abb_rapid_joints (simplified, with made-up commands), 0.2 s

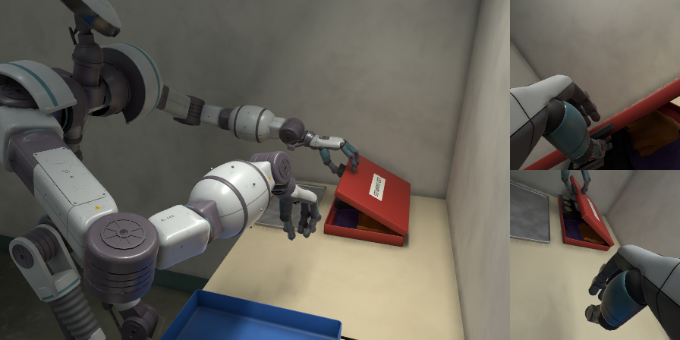R joints 88 31 -83 110 56 -59 27, 623 109 182, 1 0 -100, 57 82 0, 20, tips 21 38 153, 30 78 155, 6 78 155. L joints 2 65 9 100 47 -17 19, 682 623 175, 55 0 -84, -84 -1 -55, 35, tips 21 -30 153, 30 -86 154, 6 -86 155. Torso joints 511. Base. Camera 862 -933 802, -30 87 -38, 94 33 0
T_ROB_R: MoveAbsJ [87.8,30.5,-82.8,110.1,56.1,-58.8,26.8], v10, fine, tool0;
T_ROB_R: g_MoveTo 19.6;
T_ROB_R: Set_thumb [20.9,37.8,153.2];
T_ROB_R: Set_index [29.5,77.8,154.8];
T_ROB_R: Set_middle [5.8,78.0,155.0];
T_ROB_L: MoveAbsJ [2.1,65.0,9.4,99.7,47.2,-16.8,18.9], v10, fine, tool0;
T_ROB_L: g_MoveTo 35.2;
T_ROB_L: Set_thumb [21.5,-30.3,153.3];
T_ROB_L: Set_index [30.1,-85.9,154.4];
T_ROB_L: Set_middle [5.7,-85.9,154.8];
Set_torso [511.4];
Set_base [0.0,0.0,0.0];

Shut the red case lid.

T_ROB_R: MoveAbsJ [87.8,30.5,-82.8,110.2,56.0,-58.8,26.8], v10, fine, tool0;
T_ROB_R: g_MoveTo 19.8;
T_ROB_R: Set_thumb [21.1,37.7,153.2];
T_ROB_R: Set_middle [5.9,78.1,155.0];
T_ROB_L: MoveAbsJ [0.2,62.1,10.2,99.3,45.3,-13.3,17.6], v150, fine, tool0;
T_ROB_L: g_MoveTo 32.0;
T_ROB_L: Set_thumb [22.1,-33.7,153.1];
T_ROB_L: Set_index [30.0,-85.3,154.4];
T_ROB_L: Set_middle [5.7,-86.2,154.8];
